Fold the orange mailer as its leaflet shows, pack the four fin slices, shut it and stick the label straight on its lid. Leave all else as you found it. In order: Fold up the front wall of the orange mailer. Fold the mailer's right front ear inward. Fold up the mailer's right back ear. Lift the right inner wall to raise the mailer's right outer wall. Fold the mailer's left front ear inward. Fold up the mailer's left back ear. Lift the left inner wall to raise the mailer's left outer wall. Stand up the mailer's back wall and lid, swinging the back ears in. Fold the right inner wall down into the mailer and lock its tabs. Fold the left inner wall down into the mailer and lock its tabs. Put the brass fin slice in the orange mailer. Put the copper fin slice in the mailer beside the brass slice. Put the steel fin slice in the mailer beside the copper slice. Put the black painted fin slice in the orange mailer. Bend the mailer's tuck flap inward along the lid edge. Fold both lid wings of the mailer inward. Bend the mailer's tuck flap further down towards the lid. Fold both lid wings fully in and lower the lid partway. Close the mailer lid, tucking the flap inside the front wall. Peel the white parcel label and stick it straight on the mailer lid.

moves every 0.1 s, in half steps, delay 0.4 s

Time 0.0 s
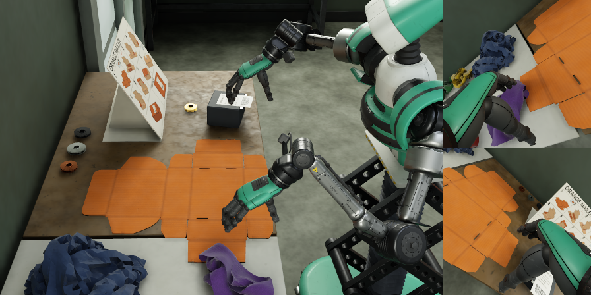C534 R520706623501600501401501488096t515488623i521606624m504606625r487607622l472604602e561689703 L516724511500600500599500511096t515512623i521394624m504394625r487393622l472396602e603732499

hold
B499498506
B495492521
B491485539
B489481549
B490482547
B493487534
B497494516
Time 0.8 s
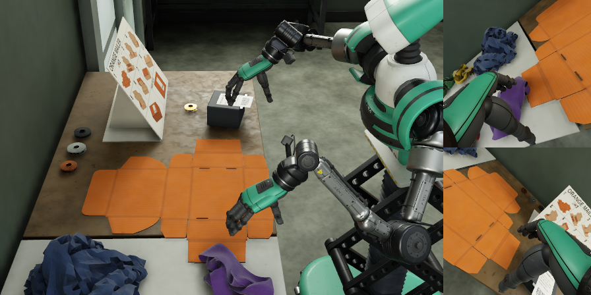C534 R520706620501600501401501484096t515488623i521606624m504606625r487607622l472604602e559689703 L520725508500600500599500515096t515512623i521394624m504394625r487393622l472396602e606732500

hold
hold
hold
hold
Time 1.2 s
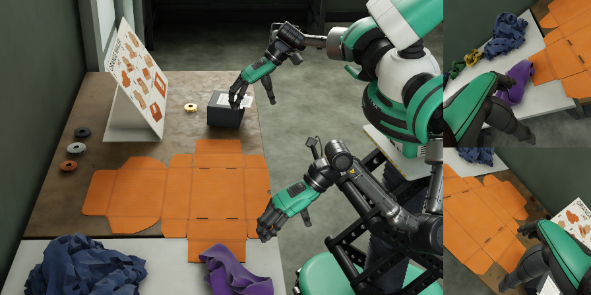C534 R522706615500600500404500472096t515488623i521606624m504606625r487607622l472604602e549689700 L536724504499600500596501526096t515512623i521394624m504394625r487393622l472396602e622732505

hold
hold
hold
hold
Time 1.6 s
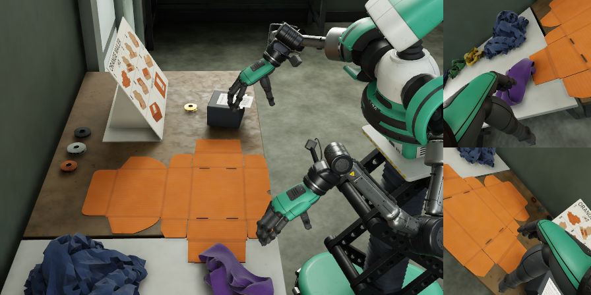C534 R521706614501600501404501472096t515488623i521606624m504606625r487607622l472604602e549689699 L535725503500600500596500526096t515512623i521394624m504394625r487393622l472396602e623732505

hold
hold
Rm500498500
Ri498500500m500481499r500489501l500498501
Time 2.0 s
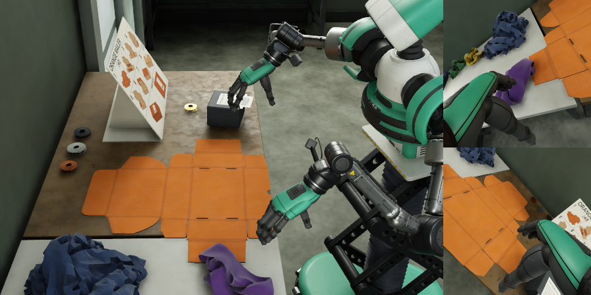C534 R521706614501600501404501472096t515488623i521606624m504606625r487607622l472604602e549689700 L535724503500600500596500526096t515512623i521394624m504394625r487393622l472396602e623732505

Ri496500500m500456485r500458494l502476507
Ri495500500m502445462r502437467l506446496
Rm502460457r503450448l507440468
Ri498500500m502483470l505463455
Rl501490465
Rm500499494l500500486
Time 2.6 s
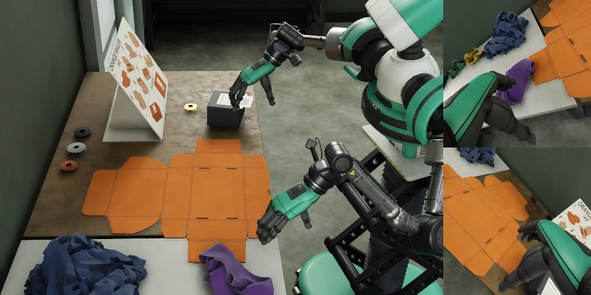C534 R521706614501600501404501472091t515488623i519605624m504583622r487589622l472597606e549689700 L535724503500600500596500526096t515512623i521394624m504394625r487393622l472396602e623732505

Rm500500495r500501495l500501494
R491506504500502500500 L486498508496502498500
R474518512500506497500 L463496517490506497500
R452532523501510494500 L435494530485512493500
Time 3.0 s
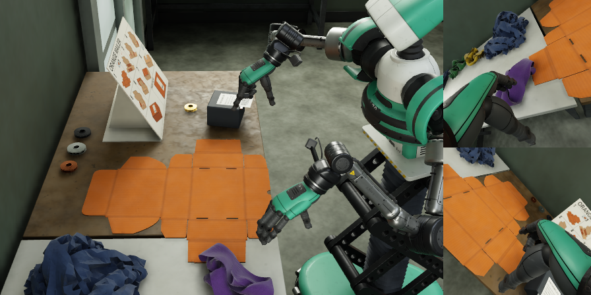C534 R521706614501600501404501472072t515488623i515605624m506543579r490539571l479538566e549689700 L535724503500600500596501526096t515512623i521394624m504394625r487393622l472396602e623732505

R436544532501512494500 L412492542479518491500
R426552534501514494500 L397490548476520491500
R422558535501514494500 L393490551473520490500
R427564529501512494500 L394502548474518492500
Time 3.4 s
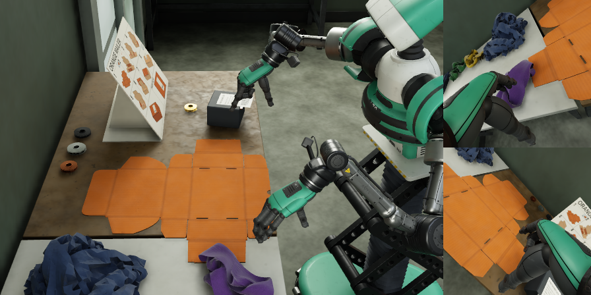C534 R519707615501600501403501474072t515488623i515606624m506543574r490540566l479539560e549690700 L532724505501600497597500525096t515512623i521394624m504394625r487393622l472396602e620730505

R432572522499510496500 L396520544477518492500
R441576514499506498500 L408544533484514495500
R449578505500502500500 L426568517492508499500
R460568500 L448576506
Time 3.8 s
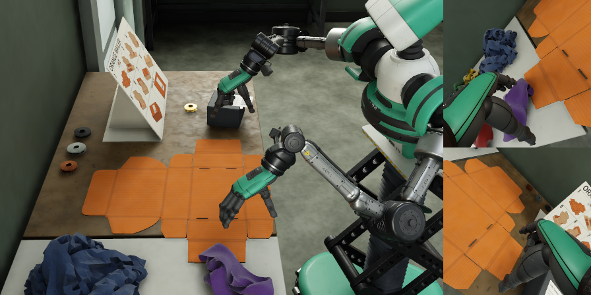C534 R505718622506600501402506484072t515488623i515606624m506543574r490540566l479539560e552693703 L512722514507598479599496512096t515512623i521394624m504394625r487393622l472396602e601722509

R473550497e499510491 L464564502
R486530498 L480540500
hold
L500504500
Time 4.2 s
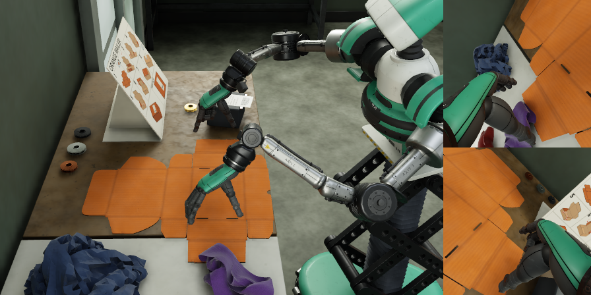C534 R492734626509600501401509488072t515488623i515606624m506543574r490540566l479539560e553698702 L493730520509594466600492503096t515512623i521394624m504394625r487393622l472396602e588716517

R500498500
hold
R500510500 L500510500
R503526500500502500500 L500524500
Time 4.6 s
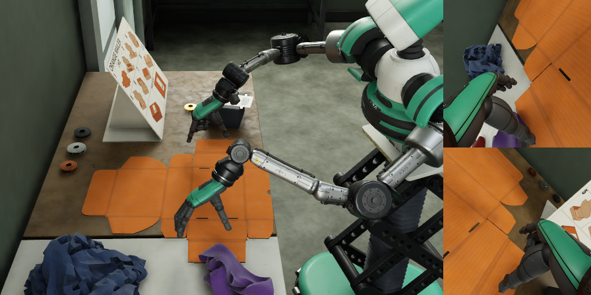C534 R488742626509600501401509488072t515488623i515606624m506543574r490540566l479539560e552700701 L488739520508594466600492503096t515512623i521394624m504394625r487393622l472396602e587717520

R501534502 L500532500498500501500
R501532502 L500530500
R501528502 L502526499
R500526500 L502526499
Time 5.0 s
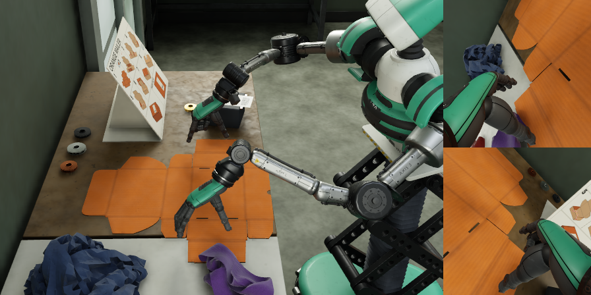C534 R488742626509600501401509488072t515488623i515606624m506543574r490540566l479539560e553700701 L488740520508594466600493503096t515512623i521394624m504394625r487393622l472396602e587718520

R506518498500496500500 L512518503500498500500
R512508496500494500500 L530506508500494500500
R516504495500490500500 L546502509499492498500
R520502493500488500500 L553502511500490497500
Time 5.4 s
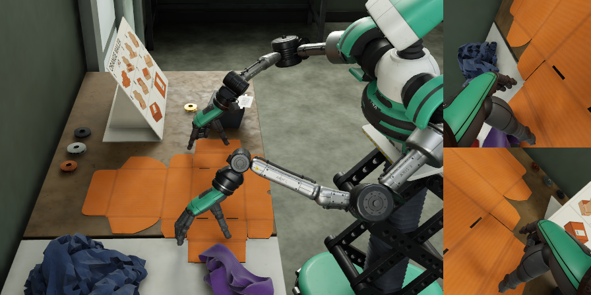C534 R488749626509600501401509489072t515488623i515606624m506543574r490540566l479539560e554702701 L488747520507594466600493503096t515512623i521394624m504394625r487393622l472396602e589720521

R516502495502486499500i501498501 L554502510502488499500i501502501
R512502499502486499500i501497501 L553502508502488499500
R507502500500486497500 L555502507500486497500i501503501
R507502500499486498500 L555502507500486497500
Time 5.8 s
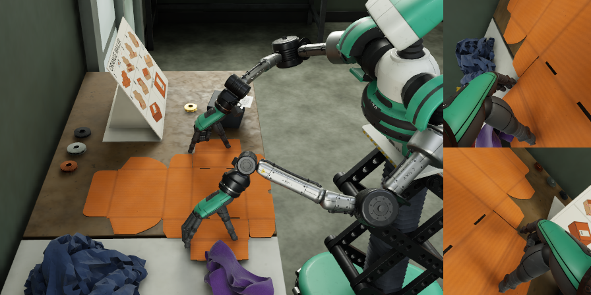C534 R490751626508600501401508485073t515488623i515607623m506543574r490540566l479539560e554703702 L493749521508594466600494506096t515512623i521393624m504394625r487393622l472396602e593724519

R507502500499488498500i501496502 L552502507500486497500i500504501
R508502497500490497500 L548502507500488497500
R506502498502492499500 L534502505500492497500i501505502
hold
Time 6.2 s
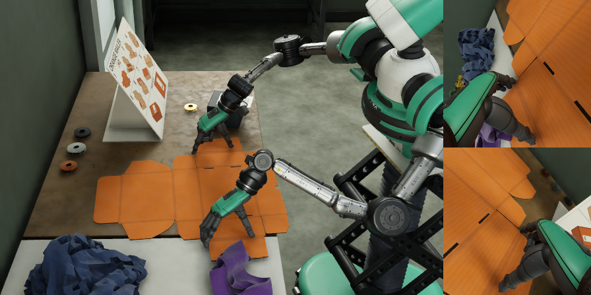C534 R492751625508600502403508476073t515488623i515607623m506543574r490540566l479539560e555702704 L504749523511594467599494515096t515512623i521392623m504394625r487393622l472396602e600728517

Li501505502
R500502500i502497501
L500502500
Rt500501500i501492502
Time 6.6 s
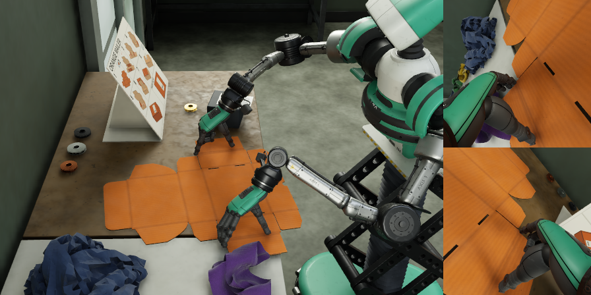C534 R493751625507600503405508469072t515488623i515606624m506543574r490540566l479539560e556702705 L514749524513594469597494523096t515512623i521393623m504394625r487393622l472396602e606732516

R498488501t500506501i500488502 L498484497
R494468502t500511501i500484499 L490456493
R504452492498502501500t500514500i499486494 L484444505503516498500i500501500
R527448476498502504500t500513496i500488487 L483452525510540497500i499497499
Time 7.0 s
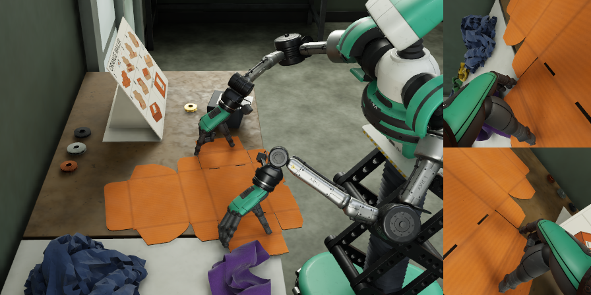C534 R493751625507600503406508468072t515488623i515605624m506543574r490540566l479539560e556702705 L514749524514594469597494524096t515512623i521394624m504394625r487393622l472396602e606732516

R555462460499504508500t500512489i500496492e492492496 L487470539515556497500
R575482447498504511500t500507491i500497492 L487484544518562497500
R585496440497506512500t500502495 L488494548518564497500
R587498439497506512500t500503497i500499500 L488496548519564499500
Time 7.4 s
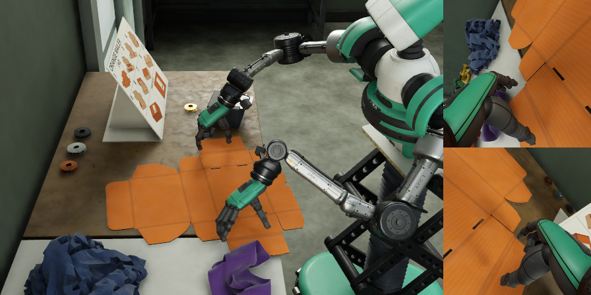C534 R493746624507600502405508469052t515499624i515588623m506543574r490540566l479539560e556701705 L513742524513594469598492519096t515512623i522398626m504394625r487393622l472396602e602729515

R585498440497504512500t500506498i501495500m500500499r500500499l500500499 L488498548520564497500
R585500440495504511500t500502495i500499499m500501500r500500499l501500500 L488498548519564496500
R586500442495506511500t500502501i500497499m500500499 L487498549518564497500
R588500441497506512500t499497500i499502499m500500501e480532428 L487498549519562499500
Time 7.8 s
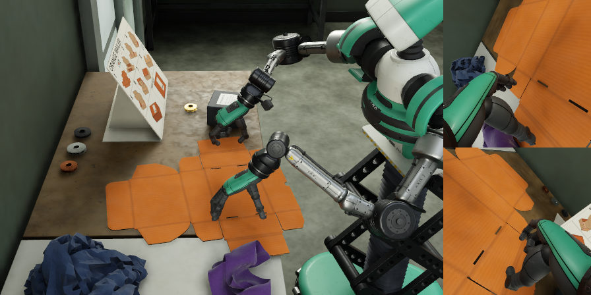C534 R507741614500600501404500472037t515511615i515581611m506543574r490540566l479539560e554701703 L510738534504597476596490475096t515512623i521395624m504394625r487393622l472396602e601728514

R583508444497504512500t500498499i500502500r500500501e484530427 L485500548519562499500
R576520452497504512500t500499497e492534431 L486506545518560497500
R556532471497502510500i500501500 L490524534513544498500
R530538490498500507500 L496544518507524500500
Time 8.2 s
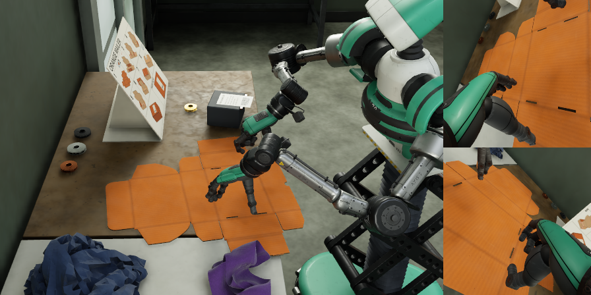C534 R524740601491600498404490475032t515514611i516578611m506544574r490540566l479539559e551708693 L507738545498599488574493433096t515512623i521395624m504394625r487393622l472396602e597725516

R512530499 L499538506
R503514500501500502500 L501518502
hold
hold
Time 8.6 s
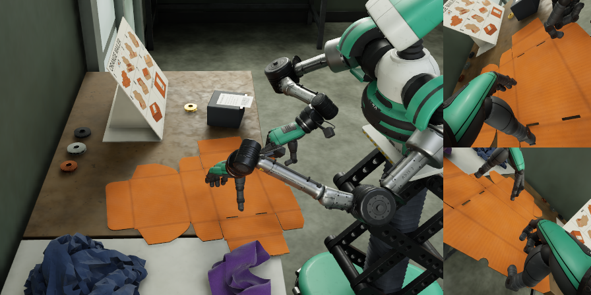C534 R539744591482598496404481479034t515513610i515580611m506544575r490540566l479539560e549715679 L505740554498600500541501409096t515512623i521395624m504394625r487393622l472396602e589721521

R503510500498500507500 L504518499500500500500
R507518500495500514500 L507536500499502498500
R509522499496502515500 L507542500
R506522498496502515500 L503534500
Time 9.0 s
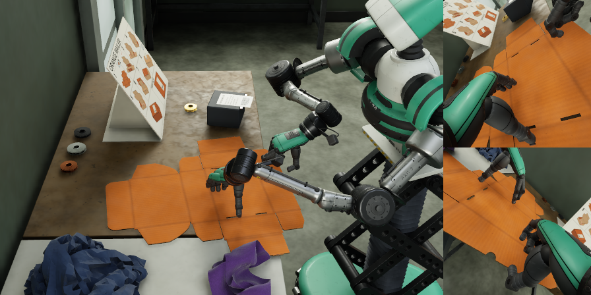C534 R541748591480598496405479479034t515513610i515580611m506544575r490540567l479539560e550717679 L504745555498600502538502407096t515512623i521395624m504394625r487393622l472396602e590723522

R502528499496500515500 L502532499
R494534499498500514500
R483526497e500500500
R475512493e493492500 Lt501498501
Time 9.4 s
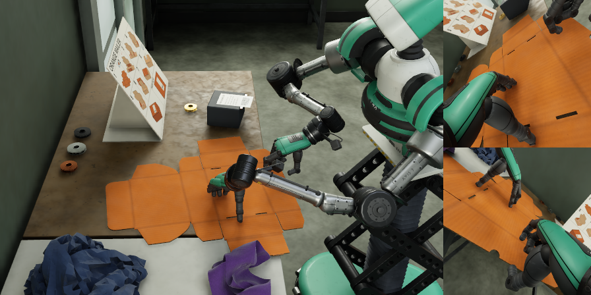C534 R542751591472596494406472480034t515513610i515580611m506544575r490540567l479539560e551718679 L505749555498600502537503407096t515513623i521395624m504394625r487393622l472396602e591725522

R469500491500500500500 Lm500499502
R470498492 Lt501497501
R476488495
R486480498 Lt501497501m500499502
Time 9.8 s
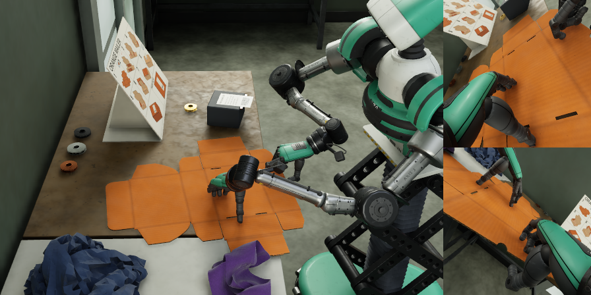C534 R541756590464593493409463480034t515513610i515580611m506544575r490540567l479539560e552720679 L505749555496600502537503407096t515514622i521395624m504394624r487393622l472396602e592725522

R492476499501500494500 Lt501496501
R490474497503500490500
R485474496504500482500t500501499 Lm500498502
R481474494506500474500
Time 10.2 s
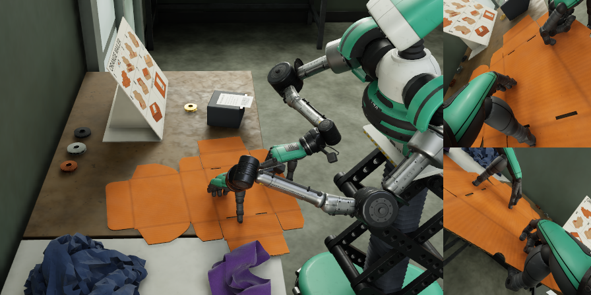C534 R536756589463593493409463480034t515513610i515580611m506544575r490540567l479539560e551718679 L505749555496600502537504407096t515514622i521395624m504394625r487393622l472396602e592725522

R474464494505500479500e485476496 Lt501495502
R464454492502500489500t500502499e482472493
R446452487501500494500t500503499e484472495
R431460484e485474493 Lm500499500
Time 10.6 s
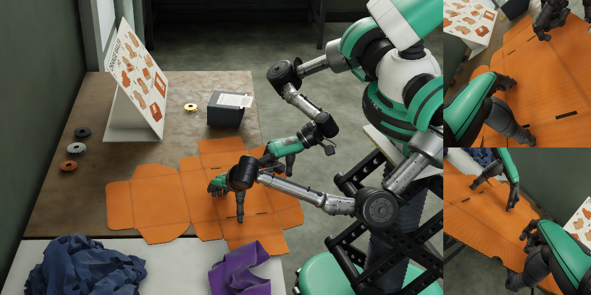C534 R535751589470595494407469480035t515512610i515580611m506544575r490540567l479539560e550717679 L505749555496600503537504407096t515514622i521395624m504394625r487393622l472396602e592725522

R417476481t500503498e487478492 Lt501496501
R414496481t500503498 Lm500499500
R423512482
R442522485t501503499
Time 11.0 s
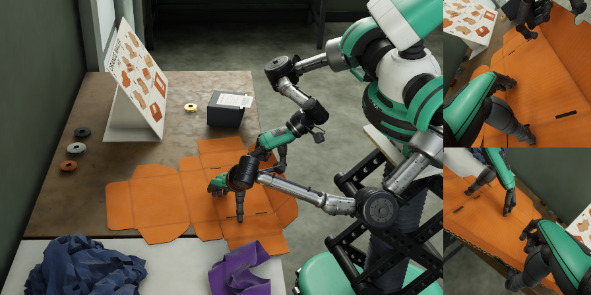C534 R529743588479598496405479479036t515512610i515580611m506544575r490540567l479539560e547712678 L505749555496600503537504407096t515512623i521395624m504394626r487393622l472396602e592725522

R482508496t501503499
R522488506 Lm502500501
R550484511
R562494517e504502512 Lm502500501
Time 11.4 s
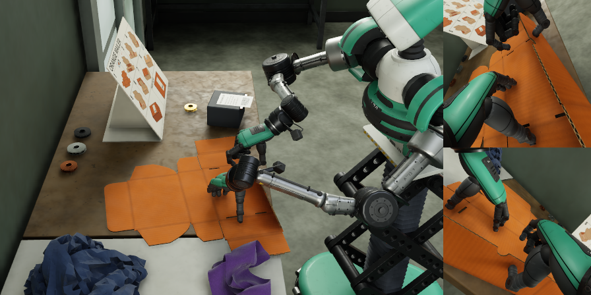C534 R513741585480598496404480479034t515513609i515580611m506544575r490540567l479539560e545709677 L505749555496600502537503407096t516512623i521395624m503393625r487393622l472396602e592725522

R558506532t501500500e508502529 Lt499495501m503500501
R545512551e515500551 L503532500499502496500
R523514579502492496500t499499501e528488593 Lt499494501
R502512600502482493500t499498501e546466630
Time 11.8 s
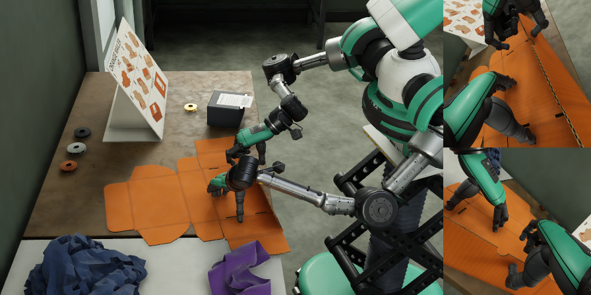C534 R516740585480598496404479479032t516515608i515580611m506544575r490540567l479539560e545710677 L505749555496600502537503407096t516512623i521395624m503393625r487393622l472396602e592725522

R487508608505474489500e562444643 Lt499495501
R480504601505470486500 Lm503501502
R479502580503472488500 Lt498496501
R484500556503480490500 Lm503502502
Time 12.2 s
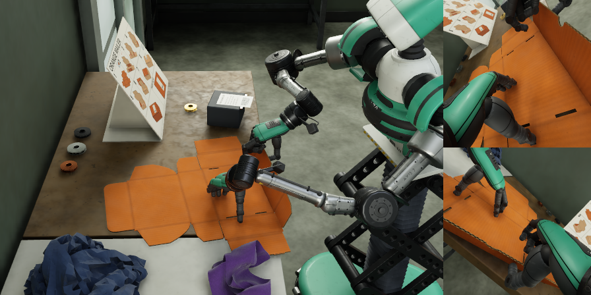C534 R527741596480598496405479477032t516515608i515580611m506544575r490540567l479539560e549709688 L505749555496600502538503407096t516513623i521395624m503393625r487393622l472396602e592725522

R490500530501488494500 L503532500
Lm504502501
Lt498495501
hold
